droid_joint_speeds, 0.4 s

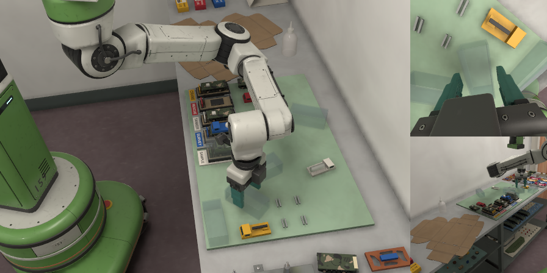R joints -50 70 98 116 -69 -92 -41, 683 -73 59, 0 0 -100, -43 -90 0, 62. Torso joints 313. Base. Camera 802 -723 935, -22 67 -71, 97 24 -8

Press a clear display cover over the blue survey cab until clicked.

[-0.01, -0.04, 0.05, -0.03, 0.05, 0.03, 0.03, 0.61, 0.000, 0.000, 0.000, 0.000]
